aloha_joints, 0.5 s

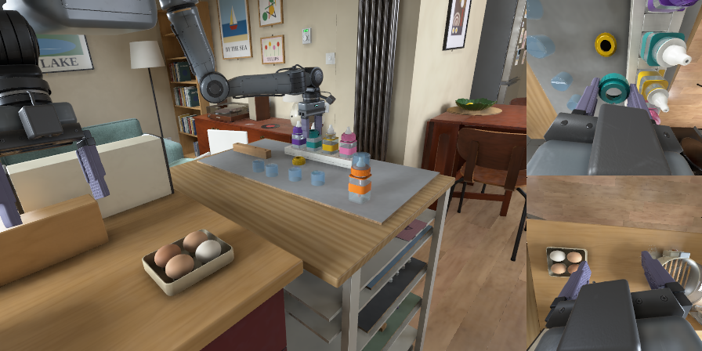R joints -11 -8 20 130 -12 -97 -10, 385 -342 279, 33 -9 -94, -2 -100 9, 94. L joints 5 8 43 86 27 -95 85, 326 582 140, 0 0 -100, 42 91 0, 52. Torso joints 714. Base. Camera 805 -491 436, -52 77 -37, 84 53 -7
[0.087, 0.137, 0.744, 1.501, 0.468, -1.665, 1.488, 0.55, -0.201, -0.146, 0.352, 2.274, -0.215, -1.690, -0.176, 1.00, 0.714, 0.000, 0.000, 0.000]

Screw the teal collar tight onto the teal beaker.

[0.119, 0.352, 0.705, 1.388, 0.919, -1.798, 2.111, 0.48, -0.201, -0.145, 0.351, 2.274, -0.215, -1.690, -0.175, 1.00, 0.714, 0.000, 0.000, 0.000]
